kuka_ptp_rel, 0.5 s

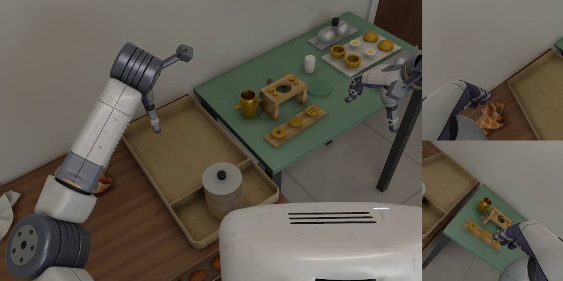R joints -32 71 74 126 87 -97 18, 353 -458 344, 0 0 -100, 100 0 0, 96, tips 15 -12 123, 21 106 124, 4 106 125, -13 107 122, -28 104 102. L joints 91 1 -61 71 46 -100 57, 638 -56 371, 0 0 -100, -100 0 0, 96, tips 15 12 123, 21 -106 124, 4 -106 125, -13 -107 122, -28 -104 102. Torso joints 724. Base. Camera 9 104 965, 59 -29 -75, -54 -83 -10

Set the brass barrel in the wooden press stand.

R: PTP_REL {A1 0.00, A2 0.07, A3 0.01, A4 0.07, A5 0.01, A6 -0.01, A7 0.11}
L: PTP_REL {A1 -0.03, A2 0.09, A3 0.03, A4 0.09, A5 0.02, A6 0.00, A7 -0.01}
SET_base({forward -1.1, left -66.3, turn_left 9.65})
